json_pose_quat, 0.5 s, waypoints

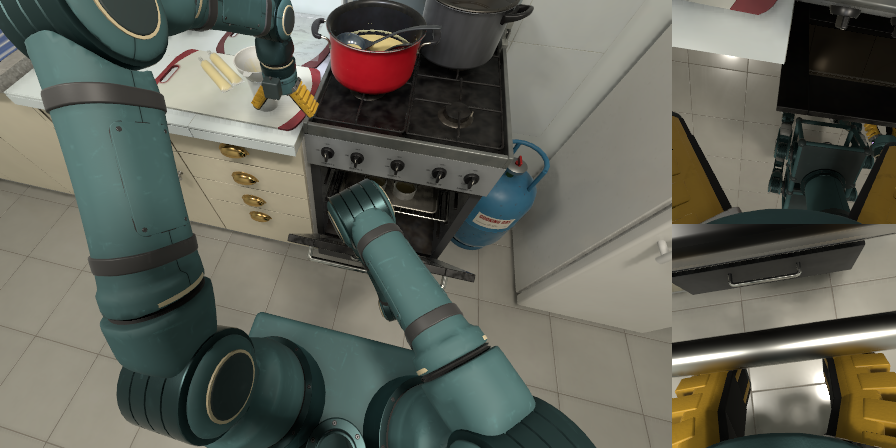R 420 -78 567, 56 0 -83, 0 -100 0, 47. L 606 264 1009, 0 0 -100, 0 -100 0, 87. Camera 75 16 1476, 49 12 -86, 24 -97 0
{"right": {"position": [0.420, -0.078, 0.567], "rotation": [0.000, 0.956, 0.001, 0.295], "gripper": 0.047}, "left": {"position": [0.606, 0.264, 1.009], "rotation": [0.000, 1.000, 0.000, 0.000], "gripper": 0.087}}

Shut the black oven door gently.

{"right": {"position": [0.493, -0.077, 0.608], "rotation": [0.000, 0.941, 0.000, 0.339], "gripper": 0.045}}
